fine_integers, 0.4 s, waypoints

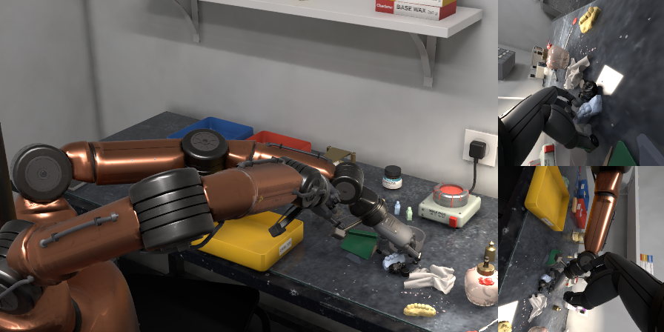R 579 3 191, 62 10 -78, -1 99 11, 23, tips 13 15 104, 12 64 106, 5 36 62, -8 34 55. L 753 123 2, 23 26 -94, -74 67 0, 24, tips 13 -14 91, 13 -65 91, 6 -36 62, -9 -34 56. Camera 254 -1210 881, 12 90 -42, 99 -14 -2
57865,337,19069,341,24691,1448,2305,1268,1471,10441,1228,6425,10568,550,3649,6245,-830,3419,5549,75340,12262,173,-11390,25683,2080,2444,1317,-1370,9077,1322,-6527,9148,568,-3621,6207,-875,-3422,5574

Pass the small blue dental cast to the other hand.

57866,344,19075,341,24691,1448,2326,1280,1447,10442,1218,6438,10569,465,3653,6208,-814,3342,5503,75338,12312,150,-11395,25676,2081,1859,1415,-1772,9077,1422,-6027,9148,473,-3718,6223,-875,-3421,5584
